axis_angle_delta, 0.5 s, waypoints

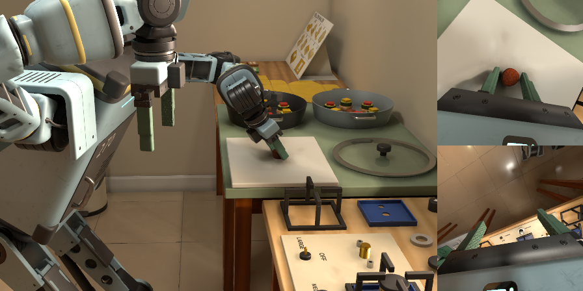R 339 -366 311, 0 0 -100, 0 100 0, 110. L 489 273 31, 45 31 -84, 56 -83 0, 44. Base. Camera 606 -1213 629, -18 91 -36, 98 19 0

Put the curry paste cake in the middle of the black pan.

right position: 0.0 0.0 0.0
left position: 0.0 0.0 -0.1; rotation: 0.58 -0.82 0.00 13.0
